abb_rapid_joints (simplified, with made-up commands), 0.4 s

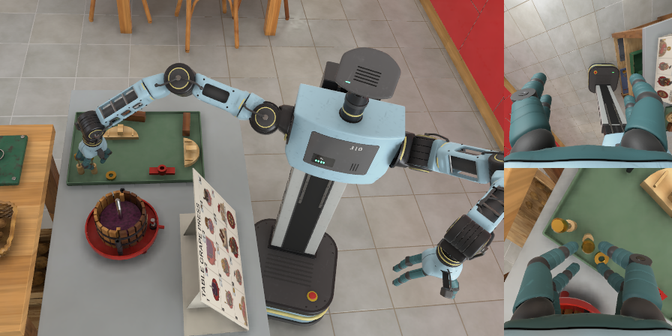R joints 50 108 -91 62 -71 60 -13, 145 -782 98, -12 -17 -98, -82 57 1, 26, tips 19 -21 131, 19 22 131, -19 21 131, -19 -21 131. L joints 141 37 -123 81 127 -98 125, 489 228 413, 0 0 -100, 0 -100 0, 112, tips 19 66 131, 19 -66 131, -19 -66 131, -19 66 131. Torso joints 736. Base. Camera 1073 -200 1453, -61 -3 -79, -19 97 11
T_ROB_R: MoveAbsJ [49.8,107.8,-90.7,61.7,-71.3,59.7,-13.1], v10, fine, tool0;
T_ROB_R: g_MoveTo 26.3;
T_ROB_R: Set_thumb [18.7,-20.6,131.0];
T_ROB_R: Set_index [18.6,21.9,130.6];
T_ROB_R: Set_middle [-18.6,21.0,131.1];
T_ROB_R: Set_ring [-18.6,-20.9,131.3];
T_ROB_L: MoveAbsJ [140.5,37.2,-122.8,81.2,127.4,-98.1,125.1], v10, fine, tool0;
T_ROB_L: g_MoveTo 111.7;
T_ROB_L: Set_thumb [18.6,66.1,131.0];
T_ROB_L: Set_index [18.6,-66.1,131.0];
T_ROB_L: Set_middle [-18.6,-66.1,131.0];
T_ROB_L: Set_ring [-18.6,66.1,131.0];
Set_torso [735.7];
Set_base [0.0,0.0,0.0];

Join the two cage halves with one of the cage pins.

T_ROB_R: g_MoveTo 14.4;
T_ROB_R: Set_thumb [18.7,-13.2,131.0];
T_ROB_R: Set_index [18.6,16.9,131.6];
T_ROB_R: Set_middle [-18.6,13.6,131.1];
T_ROB_R: Set_ring [-18.6,-13.5,131.2];
Set_base [-0.2,0.0,0.0];
